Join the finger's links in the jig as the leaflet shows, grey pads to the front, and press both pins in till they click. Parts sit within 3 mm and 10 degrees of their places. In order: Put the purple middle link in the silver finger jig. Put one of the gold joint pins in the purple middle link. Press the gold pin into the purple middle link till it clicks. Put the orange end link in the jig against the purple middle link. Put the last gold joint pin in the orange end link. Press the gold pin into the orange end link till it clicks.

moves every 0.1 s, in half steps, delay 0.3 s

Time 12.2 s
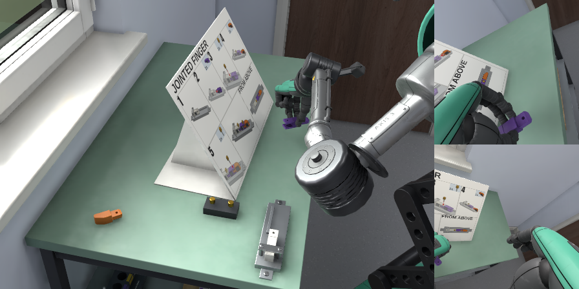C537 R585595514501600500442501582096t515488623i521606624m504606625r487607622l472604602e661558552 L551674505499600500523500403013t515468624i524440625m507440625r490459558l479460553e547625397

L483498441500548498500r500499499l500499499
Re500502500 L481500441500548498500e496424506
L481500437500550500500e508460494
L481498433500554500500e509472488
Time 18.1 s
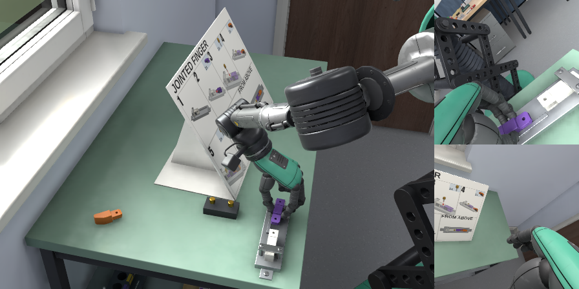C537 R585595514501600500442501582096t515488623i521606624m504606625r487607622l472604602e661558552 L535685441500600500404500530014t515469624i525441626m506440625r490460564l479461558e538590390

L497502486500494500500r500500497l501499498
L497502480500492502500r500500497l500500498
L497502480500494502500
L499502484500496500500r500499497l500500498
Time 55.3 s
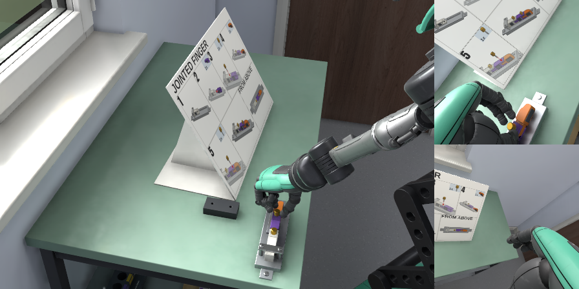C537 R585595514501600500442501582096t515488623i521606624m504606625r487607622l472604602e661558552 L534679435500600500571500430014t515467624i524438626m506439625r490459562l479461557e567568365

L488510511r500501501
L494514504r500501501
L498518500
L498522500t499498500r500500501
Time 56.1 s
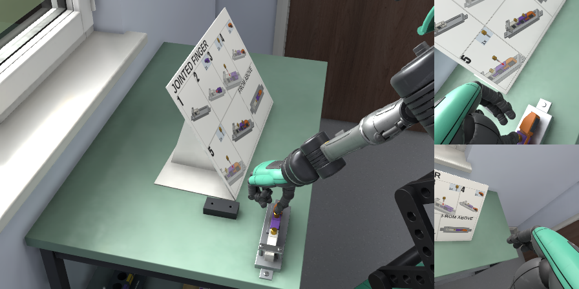C537 R585595514501600500442501582096t515488623i521606624m504606625r487607622l472604602e661558552 L531680438500600500571500429017t514470624i523438626m506439625r490460566l479461559e563568367

L496490498
L496490500t501498500
Lt500500499
Lt500501500
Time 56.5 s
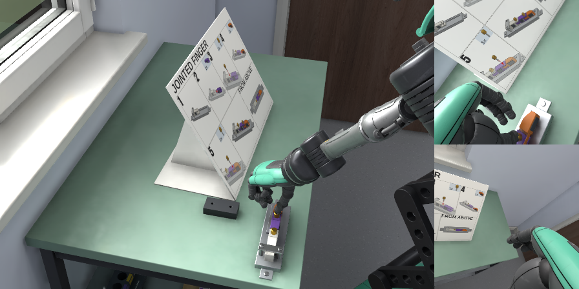C537 R585595514501600500442501582096t515488623i521606624m504606625r487607622l472604602e661558552 L531679438501600499571499430014t515467625i523438626m506439625r490460566l479460559e563567368

Lt500502500
L500492500t500506500i500496500m500495501
L498478498t500511500i500490500m500489501
L496458490t500515500i500485500m500485500
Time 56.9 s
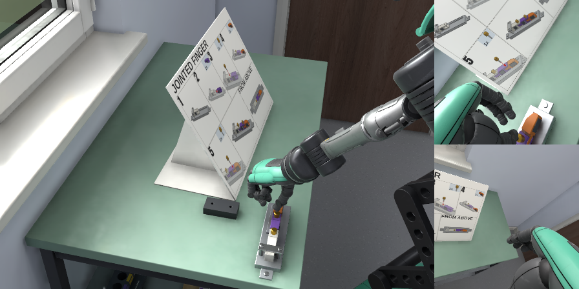C537 R585595514501600500442501582096t515488623i521606624m504606625r487607622l472604602e661558552 L531678438500600500571500429014t515467625i523438626m506439625r490460566l479460559e564567367

L489436478t500515500i500486500m500485500
L483430471i500491500
L481438469
L483454473
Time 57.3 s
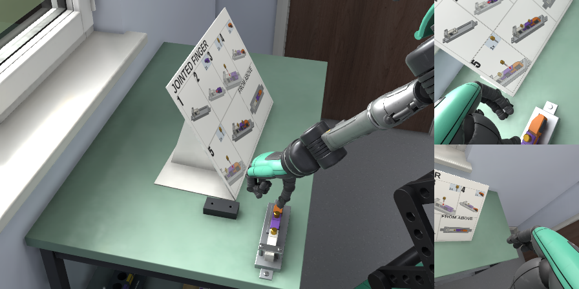C537 R585595514501600500442501582096t515488623i521606624m504606625r487607622l472604602e661558552 L529670435500600500571500430043t515482625i523424626m506424625r490460566l479460559e569558368

L487470481
L491484488
L496494494
hold
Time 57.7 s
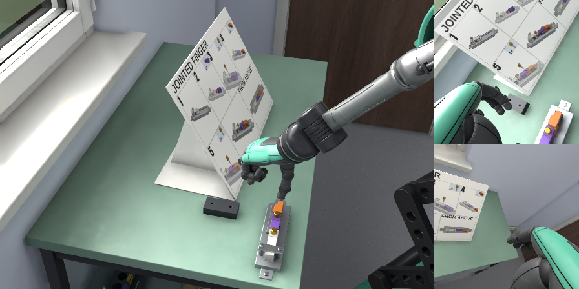C537 R585595514501600500442501582096t515488623i521606624m504606625r487607622l472604602e661558552 L526659430500600500571500429052t515487625i523420626m506419626r490460566l479460559e575547371

hold
hold
hold
hold
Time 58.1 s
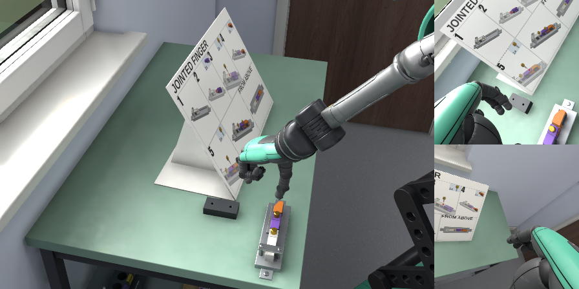C537 R585595514501600500442501582096t515488623i521606624m504606625r487607622l472604602e661558552 L525658429500600500571500429052t515487625i523420626m506419626r490460566l479460559e576545372

hold
hold
hold
hold
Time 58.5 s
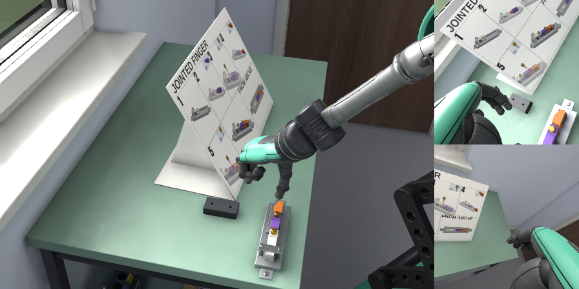C537 R585595514501600500442501582096t515488623i521606624m504606625r487607622l472604602e661558552 L525658429500600500571500429052t515487625i523420626m506419626r490460566l479460559e576545372

hold
hold
hold
hold
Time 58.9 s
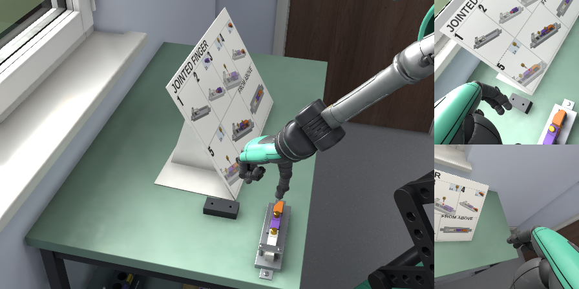C537 R585595514501600500442501582096t515488623i521606624m504606625r487607622l472604602e661558552 L525658429500600500571500429052t515487625i523420626m506419626r490460566l479460559e576545372

done
